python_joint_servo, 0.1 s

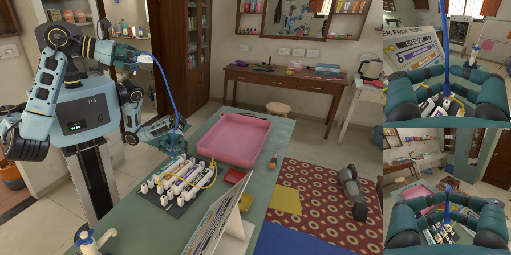R joints 90 -2 -32 100 62 -83 113, 408 141 613, 41 86 -30, 91 -43 1, 2, tips 19 -8 109, 19 9 108, -19 12 108, -19 -12 108. L joints -16 -3 32 137 80 -79 39, 417 220 231, 72 -68 -15, -68 -73 7, 6, tips 19 11 109, 19 -12 109, -19 -13 110, -19 13 110. Torso joints 710. Base. Camera 1044 -182 764, -68 55 -49, 64 77 -1
right.servo_j([1.566, -0.034, -0.563, 1.743, 1.080, -1.442, 1.967])
right.gripper.move(0.002)
right.move_thumb(0.019, -0.008, 0.109)
right.move_index(0.019, 0.009, 0.108)
right.move_middle(-0.019, 0.012, 0.108)
right.move_ring(-0.019, -0.012, 0.108)
left.servo_j([-0.276, -0.047, 0.562, 2.394, 1.392, -1.385, 0.682])
left.gripper.move(0.006)
left.move_thumb(0.019, 0.011, 0.109)
left.move_index(0.019, -0.012, 0.109)
left.move_middle(-0.019, -0.013, 0.110)
left.move_ring(-0.019, 0.013, 0.110)
torso.move(0.710)
base.move(0.000, 0.000, 0.000)

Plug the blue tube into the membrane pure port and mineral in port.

right.gripper.move(0.000)
right.move_thumb(0.019, -0.002, 0.105)
right.move_index(0.019, 0.000, 0.102)
right.move_middle(-0.019, 0.003, 0.103)
right.move_ring(-0.019, -0.004, 0.103)
left.gripper.move(0.000)
left.move_thumb(0.019, 0.006, 0.109)
left.move_index(0.019, -0.007, 0.109)
left.move_middle(-0.019, -0.015, 0.109)
left.move_ring(-0.019, 0.015, 0.109)
